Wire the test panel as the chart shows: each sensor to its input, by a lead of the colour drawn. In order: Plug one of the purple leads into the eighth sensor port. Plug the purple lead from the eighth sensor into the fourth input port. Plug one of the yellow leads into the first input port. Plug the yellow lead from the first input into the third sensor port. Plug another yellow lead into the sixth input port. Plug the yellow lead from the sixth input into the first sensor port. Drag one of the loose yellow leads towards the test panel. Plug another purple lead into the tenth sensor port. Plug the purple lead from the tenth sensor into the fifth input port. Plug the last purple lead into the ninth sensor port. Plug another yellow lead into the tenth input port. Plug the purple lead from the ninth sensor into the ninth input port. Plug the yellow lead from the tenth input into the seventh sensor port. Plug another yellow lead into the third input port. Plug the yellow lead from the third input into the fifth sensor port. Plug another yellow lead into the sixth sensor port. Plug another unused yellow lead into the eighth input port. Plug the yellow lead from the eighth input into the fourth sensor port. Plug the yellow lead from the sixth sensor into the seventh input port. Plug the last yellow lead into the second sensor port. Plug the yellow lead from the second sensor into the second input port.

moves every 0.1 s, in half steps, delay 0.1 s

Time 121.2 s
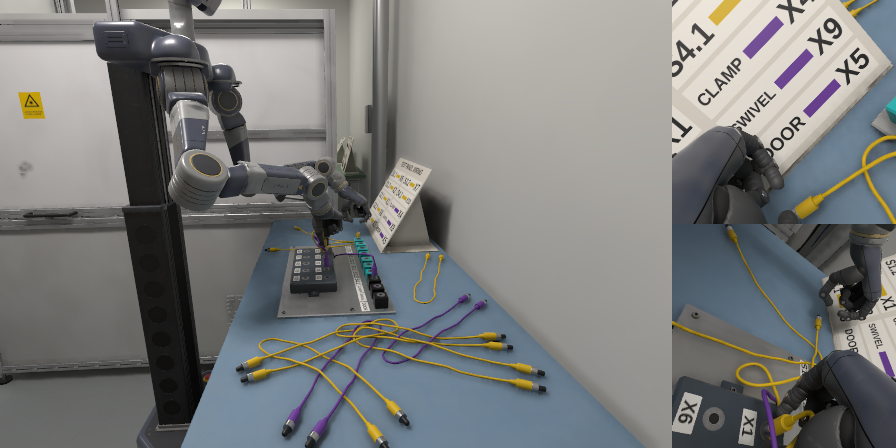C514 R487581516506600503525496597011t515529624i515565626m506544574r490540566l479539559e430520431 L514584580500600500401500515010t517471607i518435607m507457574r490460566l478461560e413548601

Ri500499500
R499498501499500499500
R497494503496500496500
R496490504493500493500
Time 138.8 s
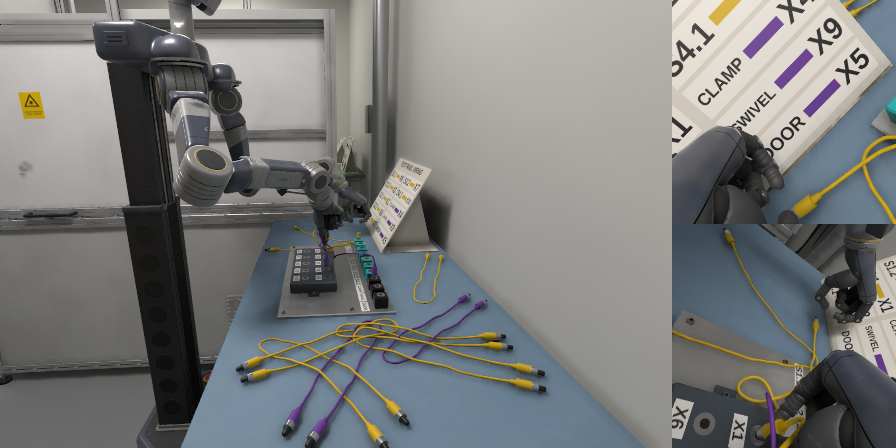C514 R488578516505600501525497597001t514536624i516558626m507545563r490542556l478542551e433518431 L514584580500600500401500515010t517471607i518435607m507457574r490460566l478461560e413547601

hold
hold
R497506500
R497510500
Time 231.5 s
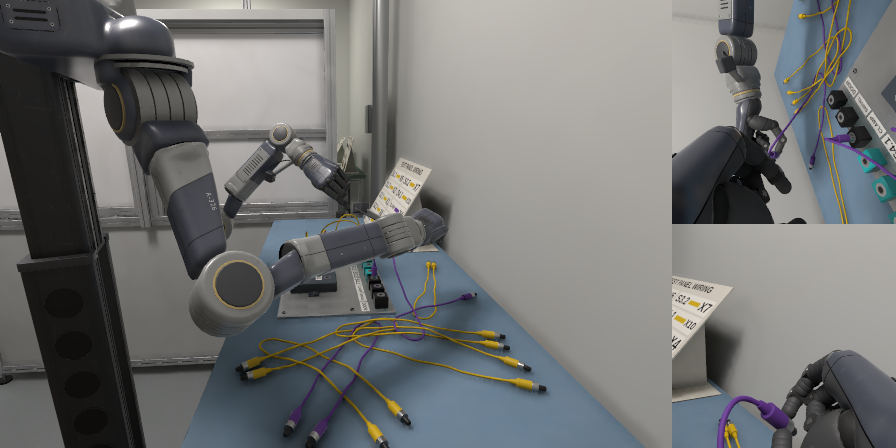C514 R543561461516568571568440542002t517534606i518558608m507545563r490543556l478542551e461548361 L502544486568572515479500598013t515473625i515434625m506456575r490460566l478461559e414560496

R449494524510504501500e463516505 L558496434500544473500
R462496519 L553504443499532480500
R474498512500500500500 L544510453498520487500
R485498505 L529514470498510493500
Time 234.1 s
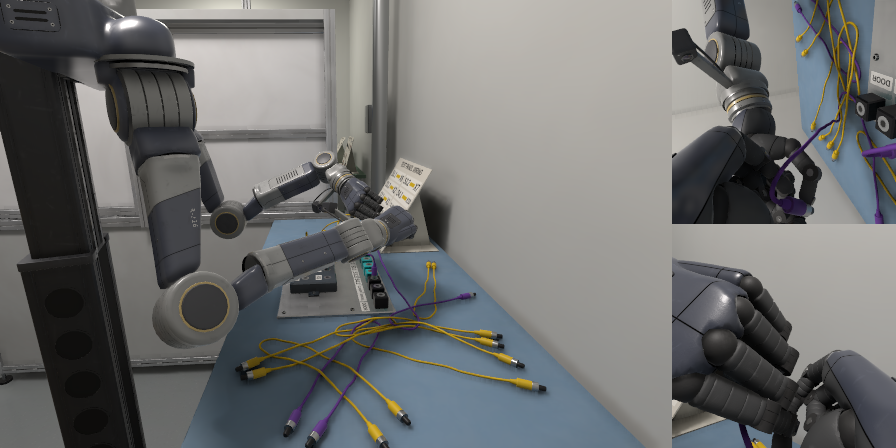C514 R531559467519561577571437532002t517534606i518558608m507545563r490543556l478542551e450554363 L525554466582555481520504598013t515473625i515434625m506456575r490460566l478461559e423556496

Lt500493500i500505500
L497500503499502499500
Rt501505499 Lt500494500i501505500
Lt500495500i501505500
Lt500495500i501505500
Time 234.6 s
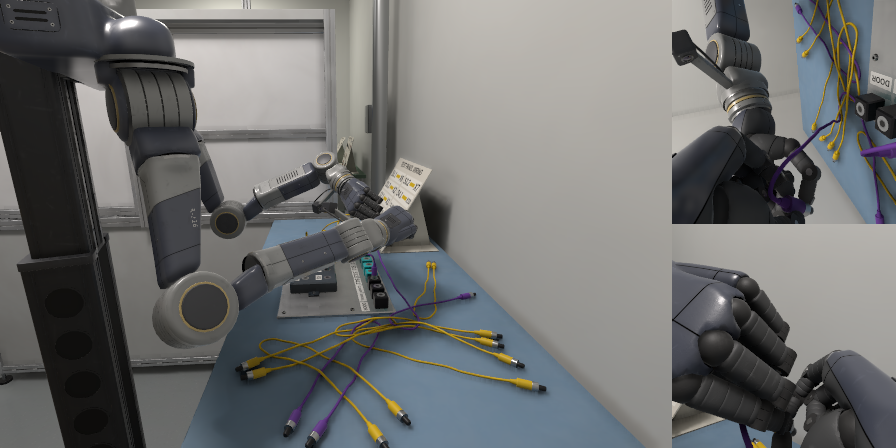C514 R531559467519561577571437532003t517534606i518558608m507545563r490543556l478542551e450554363 L525554466582554480521504598004t515466625i516439626m506456575r490460566l478461559e423556496

Lt500496499i500504499
Lt501487495i502513495m500500497r500500498l501499498
Lt502478490i503522490r500500497
Lt502475489i504524489m500500497l501499497
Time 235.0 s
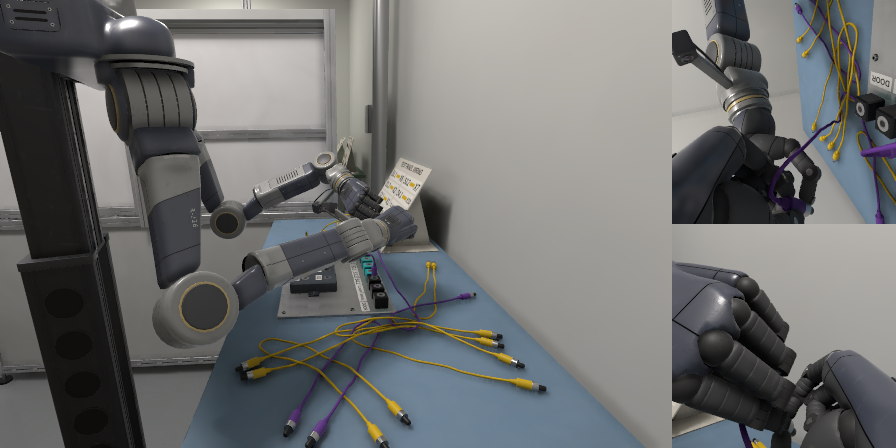C514 R531559467519561577571437532003t518534607i518558608m507545563r490543556l478542551e450554363 L525554466582554480521504598001t515465624i516441625m506456573r490460565l479461558e423556496

Lt503474489m500500497r500500497
Lt503475490m500500497r500500497l500500498
Li503524489m500500497r500500497l500500498
Lm500500497r500500497l500500498
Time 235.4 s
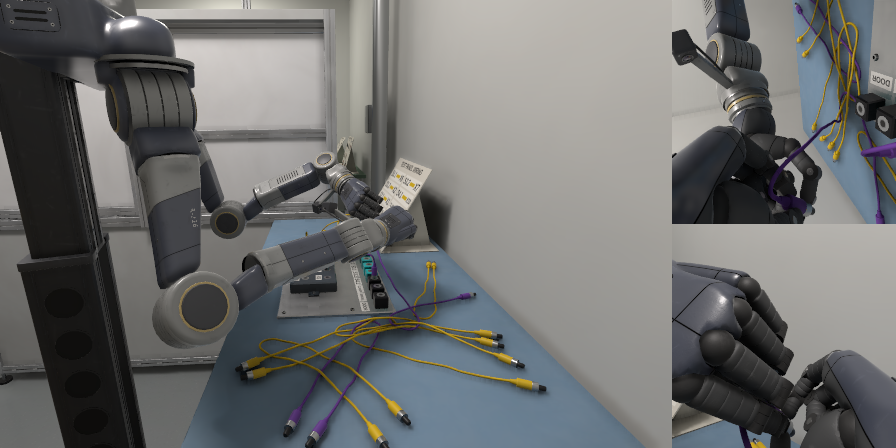C514 R531559467519561577571437532003t518533607i518558608m507545563r490543556l478542551e450554363 L525554466582554480521504598000t515464624i518441625m506456569r490460561l479460555e423556496

hold
Lm500500497r500499497l500499498
hold
Lm500500497l500499498
Lm500499498r499499499
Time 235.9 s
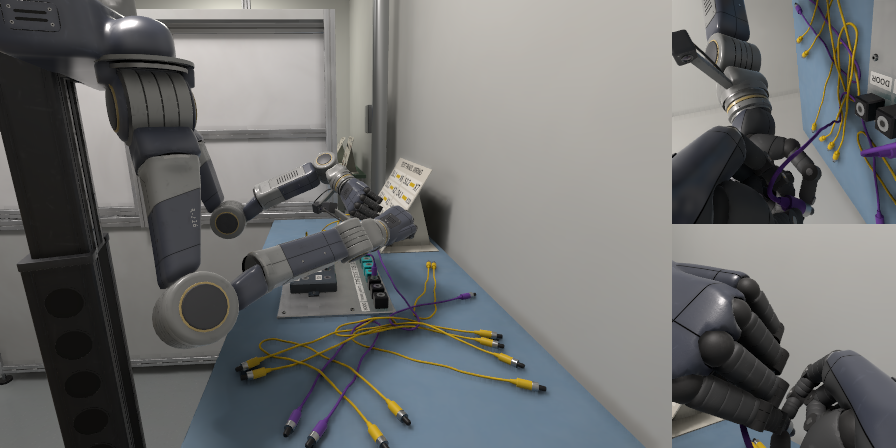C514 R531559467519561577571437532003t518533607i518558608m507545563r490543556l478542551e450554363 L525554466582554480521504598000t515464624i516441625m507456565r491459557l479459552e423556496

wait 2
Lt504475489m500500499r500499499
hold
Rt500505498i501495497
Rt500502499i500498499
Rt500499500i500501500
Rt500498500i500502500
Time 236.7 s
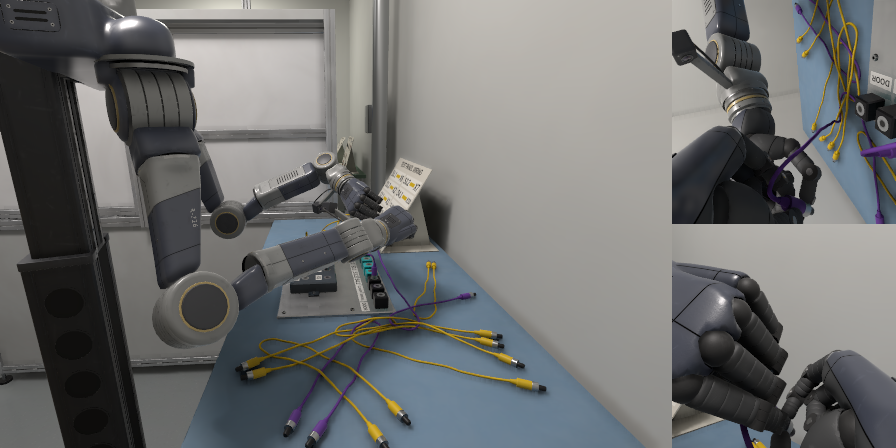C514 R531559467519561577571437532003t518533607i518558608m507545563r490543556l478542551e450554363 L525554466582554480521504598000t515464624i516441625m507455563r490458556l478459551e423556496

Rt500496501i499503500
Rt500495501i499504500
Rt500497500i499506500m500499505r500499502l500499501 L497498500
Rt500499499m500498507r500498506l501498505
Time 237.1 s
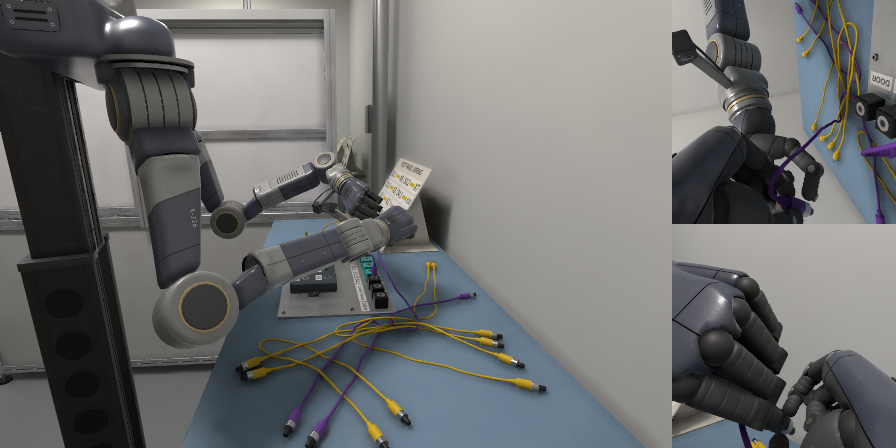C514 R531559467520561577571437532009t518529608i518561608m507545563r490543556l478542551e450554363 L525554466582554480521504598000t515464624i516441625m507455563r490458556l478459551e423556496

Ri500502500m500498508r500499504l500498504
Rm500500506r500497504l501498506 Lt505476490
Rr500498504
R501496490m500501502l501500504
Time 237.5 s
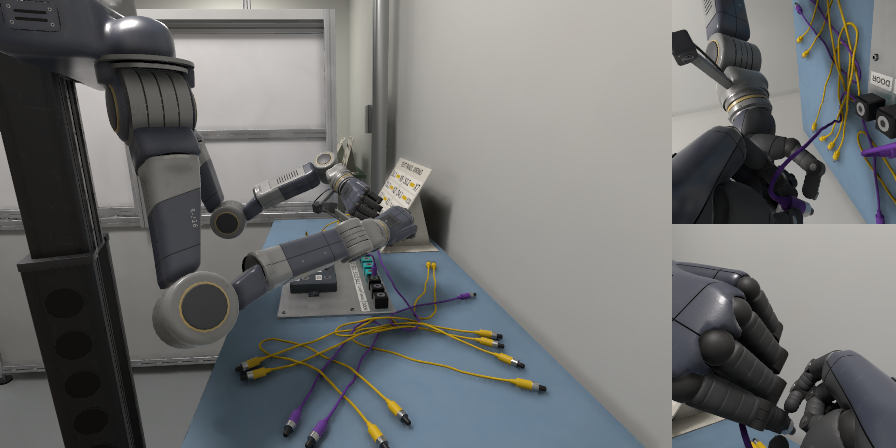C514 R531559467519561577571437532011t518528607i518565608m507543572r490541561l478540556e450554363 L525554466582554480521504598000t515464624i516441625m507455563r490458556l478459551e423556496

R506494478t500501499m500500502r500501503l500500502
R512488460i500499500
R515480441
R504472423485496502500r500500501 L497496492502498504500
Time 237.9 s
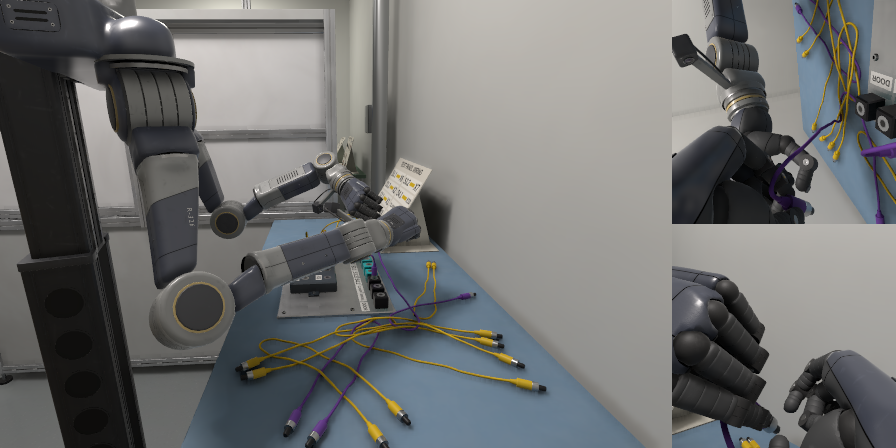C514 R533558462520561577571437532011t518529606i518565608m507543574r490540565l479539560e449553361 L525554466582554480521504598001t516464624i516441625m507455563r490458556l478459551e423556496

R490468414466492508500 L495494482502494513500
R478474411453492511500 L494494468505488528500
R471482415441492512500 L494496455507484546500
R464488420436490512500e541394432 L494502449506480559500
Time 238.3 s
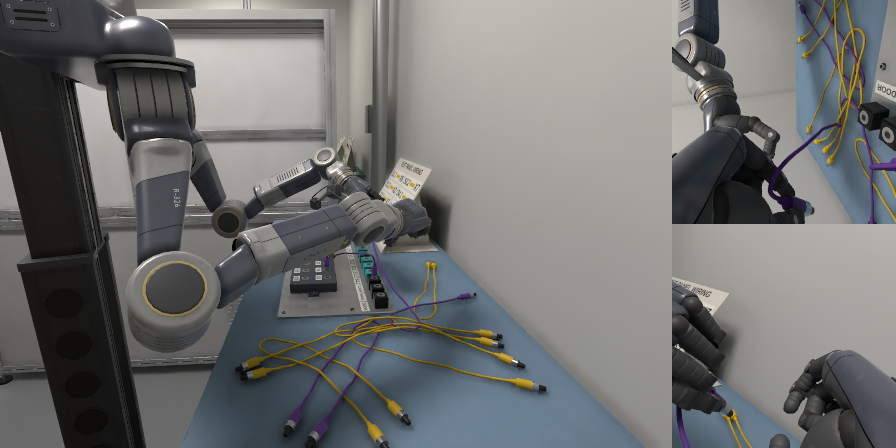C514 R533553446515574566572446544010t518529606i518565608m507543575r490540566l479539560e452540344 L525553464578560484517505598001t516464624i516441625m507455563r490458556l478459551e426555496

R463490424437490511500e541392445 L495510448505476563500
R460494427441490509500 L495520448500476564500
R459496429448490507500 L494530449497476561500
R462498434462492507500 L495542458497480551500
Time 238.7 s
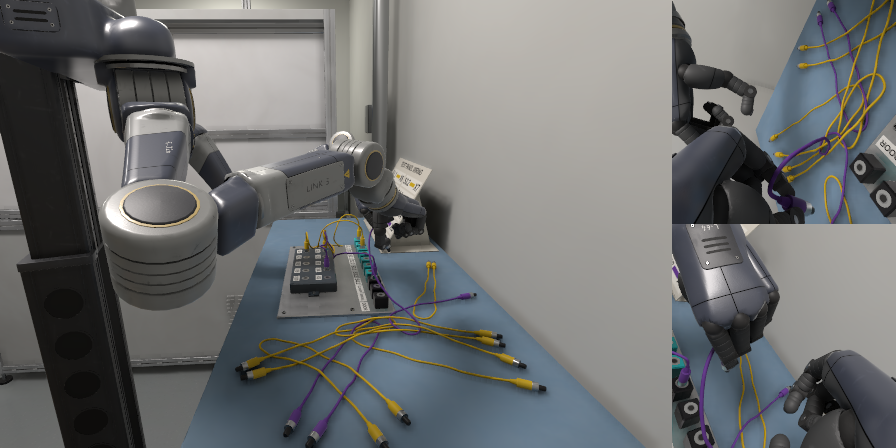C514 R524552424503598521571483568010t518529606i518565608m507543575r490540566l479539560e459518332 L523557451540592498497504600001t516464624i516441625m507455563r490458556l478459551e439546491

R467498441475496504500 L495552463498486538500
R475498456487498502500 L496556475497492521500
R483500471 L495554488498496509500
R491500486 L494542495
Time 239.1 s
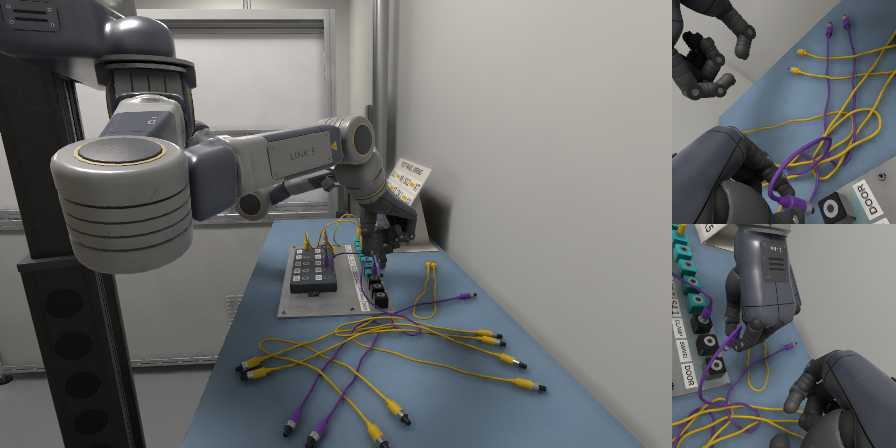C514 R517552410500600501569500572010t518529606i518565608m507543575r490540566l479539560e455509327 L521569443511599499484502599001t516464624i516441625m507455563r490458556l478459551e444541486

L496528499
L497514500
hold
hold
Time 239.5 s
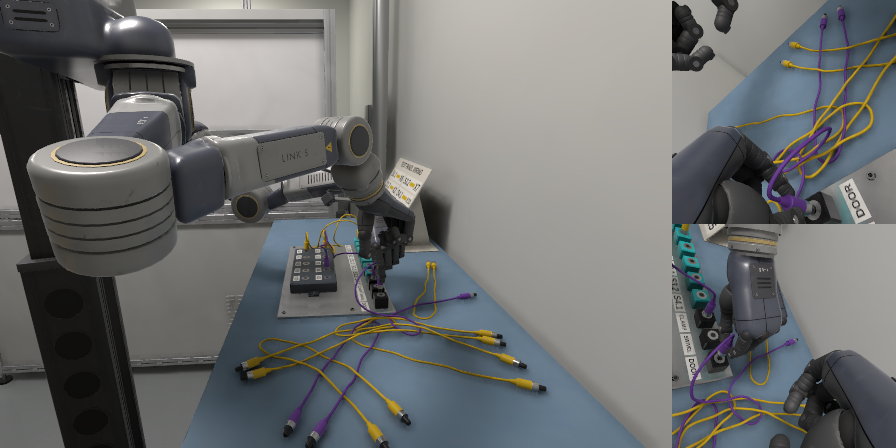C514 R516552408500600500569500573010t518529606i518565608m507543575r490540566l479539560e452509326 L521576442509600499484503599001t516464624i516441625m507455563r490458556l478459551e443543486

hold
R496498502
hold
L497496503
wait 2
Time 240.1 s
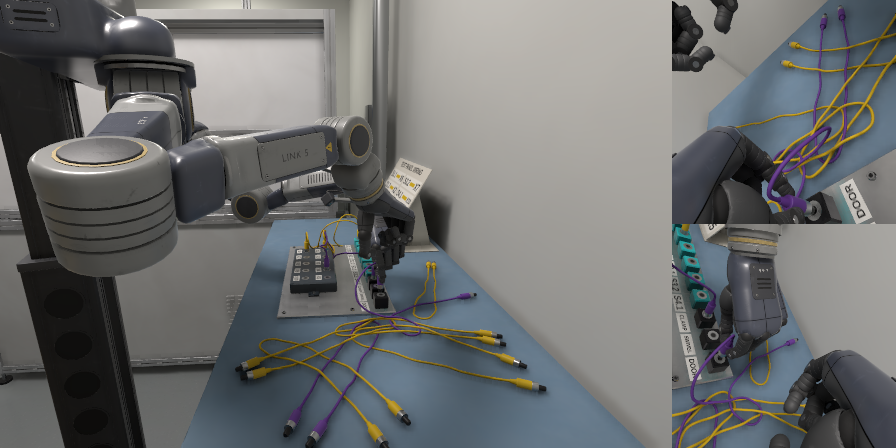C514 R516552408500600500569500573010t518529606i518565608m507543575r490540566l479539560e452509326 L521576442510600499484503599001t516464624i516441625m507455563r490458556l478459551e443543486

hold
Lt502476490
hold
hold
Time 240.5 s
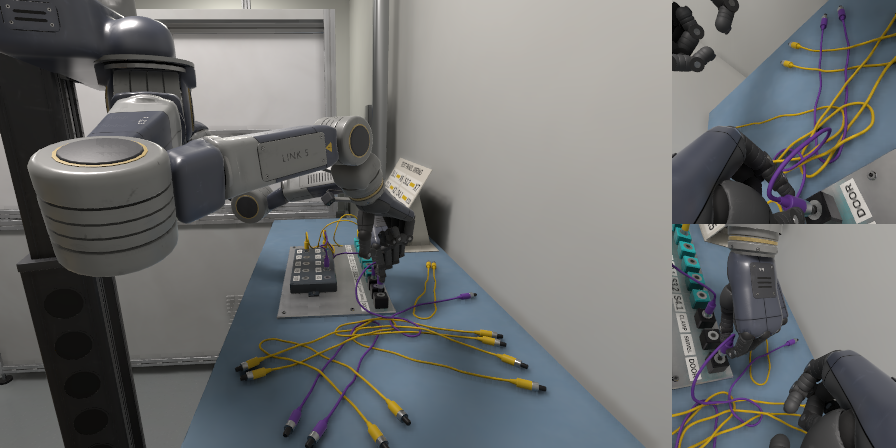C514 R516552408500600500569500573010t518529606i518565608m507543575r490540566l479539560e452509326 L521576442510600499484503599001t516464624i516441625m507455563r490458556l478459551e443543486

hold
L499500499
L500502497497500500500
L500504500
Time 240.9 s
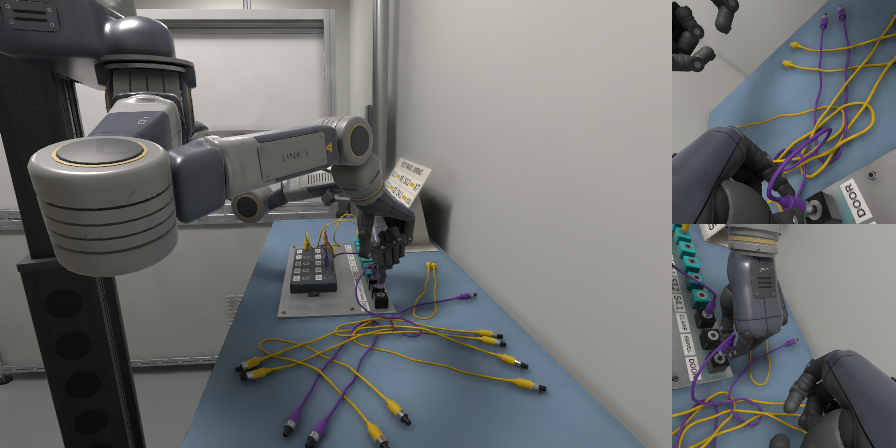C514 R516552408500600500569500573010t518529606i518565608m507543575r490540566l479539560e452509326 L521576442510600499484503599001t516464624i516441625m507455563r490458556l478459551e443543486

L499504501
L499504501
L497504500
L496506502
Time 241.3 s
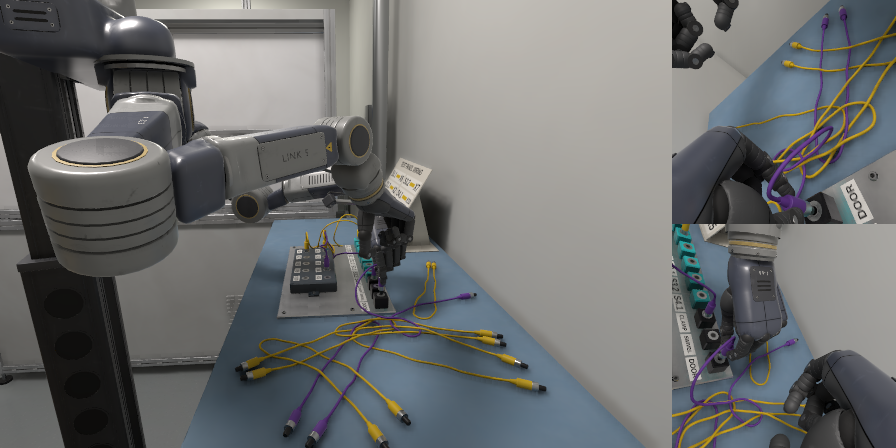C514 R516552408500600500569500573010t518529606i518565608m507543575r490540566l479539560e452509326 L521577442510600498484504599001t516464624i516441625m507455563r490458556l478459551e443543486

L496508502
hold
hold
hold
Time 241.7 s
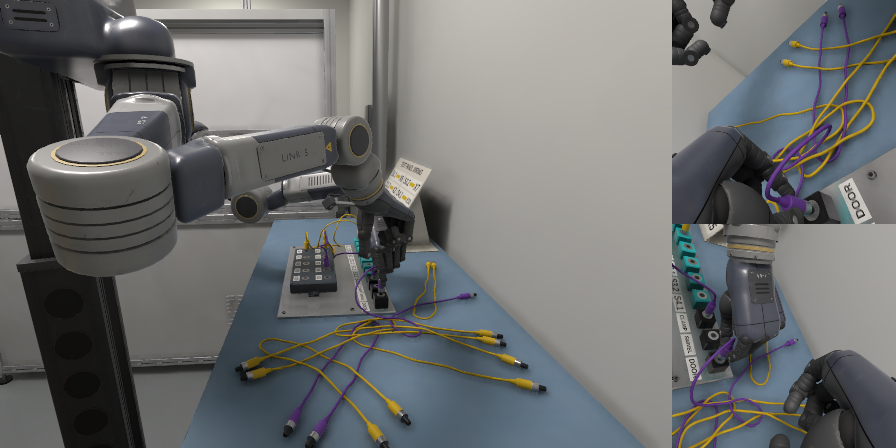C514 R516552408500600500569500573010t518529606i518565608m507543575r490540566l479539560e452509326 L521578442510599497484504599001t516464624i516441625m507455563r490458556l478459551e443543486

hold
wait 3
L496504502
L497506500
L497508500
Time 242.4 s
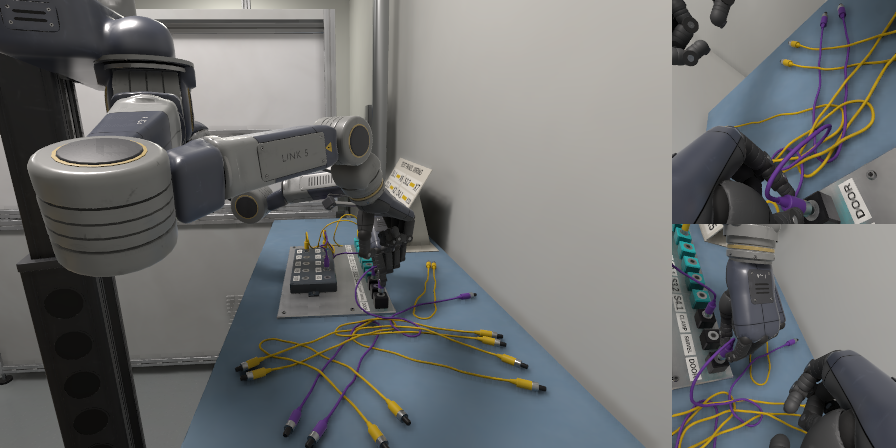C514 R516552408500600500569500573010t518529606i518565608m507543575r490540566l479539560e453509326 L521578442510599497484504599000t516464624i516441625m507455563r490458556l478459551e443543486

L496508502
hold
hold
hold
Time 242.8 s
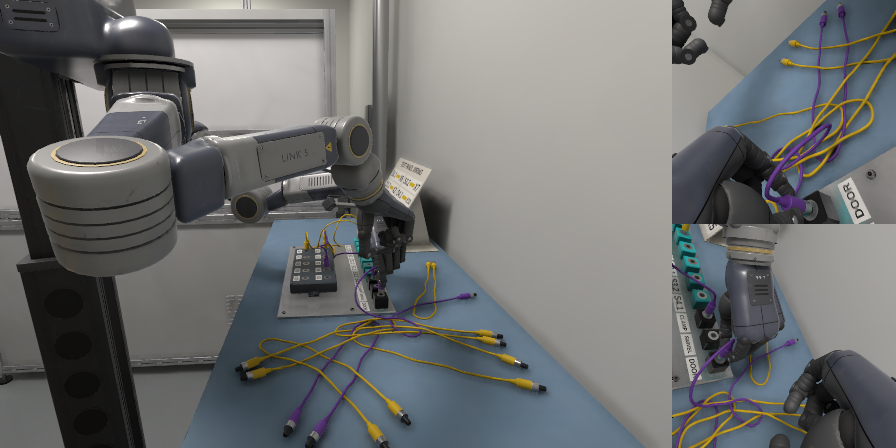C514 R516552408500600500569500573010t518529606i518565608m507543575r490540566l479539560e453509326 L521578442510599497484504599000t516464624i516441625m507455563r490458556l478459551e443543486

L496508502
L496512502
L495516503
L495522503
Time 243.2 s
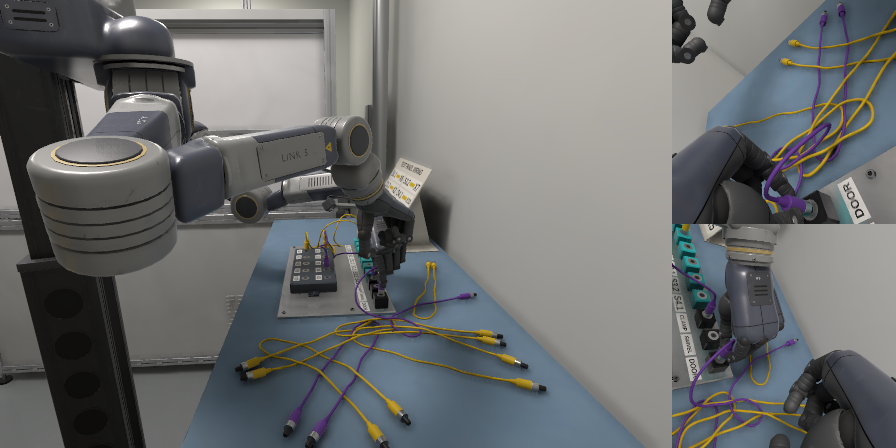C514 R516552408500600500569500573010t518529606i518565608m507543575r490540566l479539560e453509326 L521579442510599497484504599000t515464624i516441625m507455563r490458556l478459551e443543486

L496524502
L495526503
L495528503
L495530503
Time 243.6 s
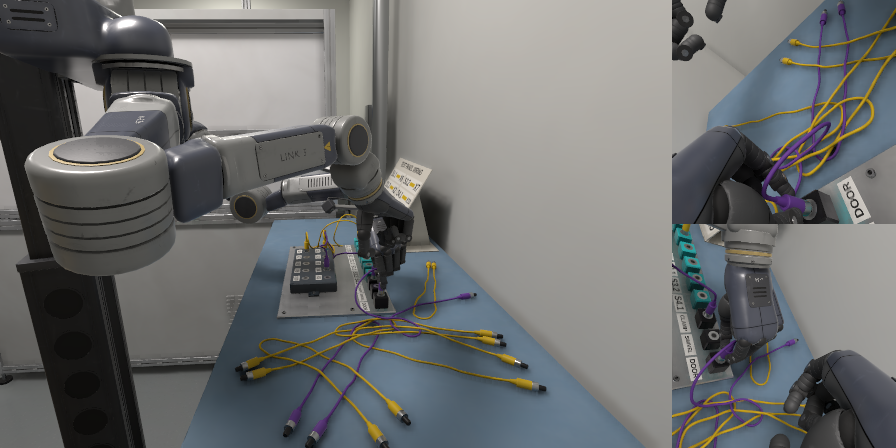C514 R516552408500600500569500573010t518529606i518565608m507543575r490540566l479539560e453509326 L521580442511599497484505599000t515464624i516441625m507455563r490458556l478459551e442543486

hold
hold
hold
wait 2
R500492500 L496510502
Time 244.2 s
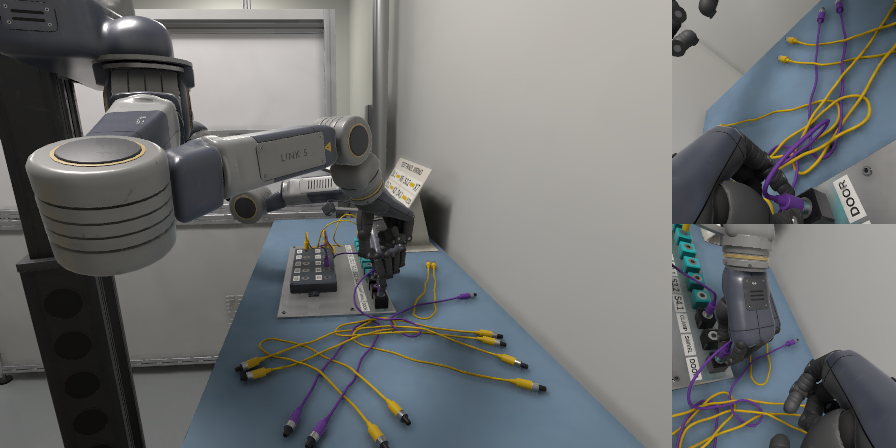C514 R516552408500600500569500573010t518529606i518565608m507543575r490540566l479539560e453509326 L521581442510599497484505599001t515464624i516442625m507455563r490458556l478459551e442543486

R500488500 L496506502t502481493i503518493
R499496501e503494500 L496504502t501493498i501506498
R496508502e500496500 Lt500501500i500499500
L495494503t500502500i499498500
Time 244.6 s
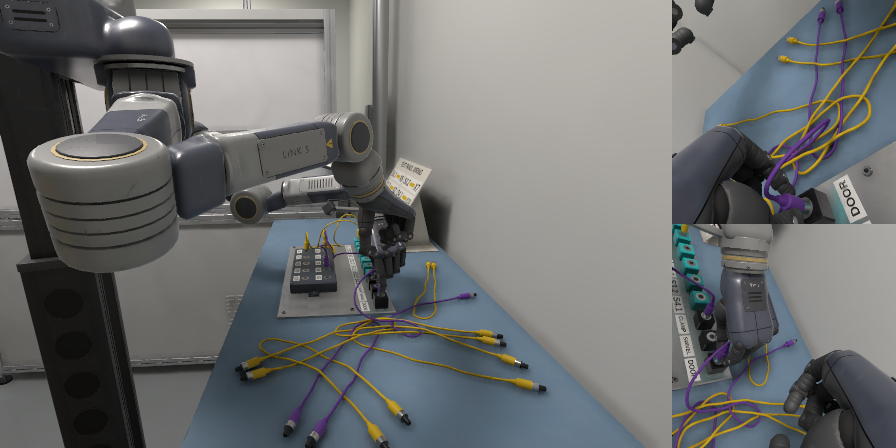C514 R516551408500600500569500573010t518529606i518565608m507543575r490540566l479539560e453508326 L521581442510599497484504599002t515465624i517441625m507455563r490458556l478459551e442543486

L496478502t500503500i499497500
L496452502t500503500i499498500
L495428503500498500500
L488408513500492500500t500503500m500500502r500502503l500501503e510490495
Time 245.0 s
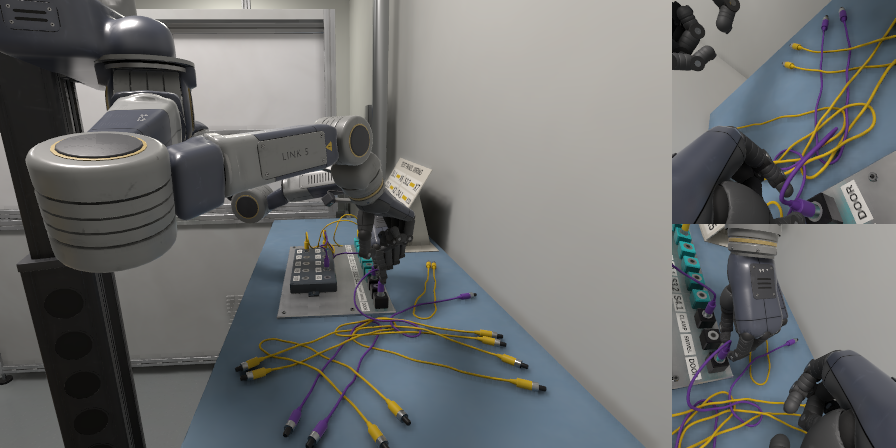C514 R516552408500600500569500573010t518529606i518565608m507543575r490540566l479539560e452508326 L521574442510600498484504599007t515468624i516437625m507455562r490458556l478459551e443543486

L479398527500484503500i500499500m500501507r500502506
L464406540500466506500m500501505r500502506l501503504
L454420555500448506500m500502505r500500502l501501505
L447438563501440508500m500502504r500500502
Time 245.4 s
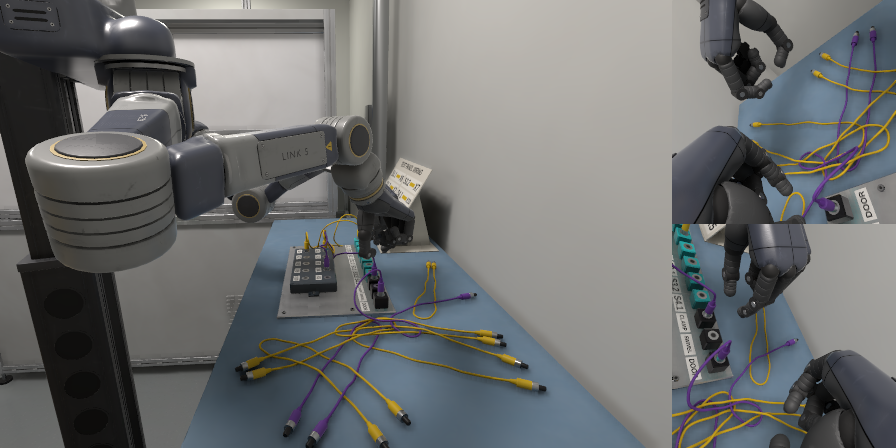C514 R516552408500600500569500573010t518529606i518565608m507543575r490540566l479539560e452508326 L516553449508600499465503593009t515470624i516436626m507456568r490460562l479461555e443543487

L445452569499438510500r500500502
L445464569498440509500m500500502l500500502
L446474567498446509500m500499502r500500502
L451482561498460506500r500500502
